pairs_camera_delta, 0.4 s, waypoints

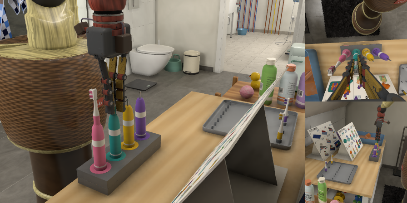R -91 6 705, 0 92 39, 51 -33 79, 11. Base. Camera 1262, 0 -92 -39

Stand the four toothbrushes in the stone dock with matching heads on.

position x=+0 y=+0 z=+0 rotation rx=+0.0 ry=+0.0 rz=+0.0 grip=+17
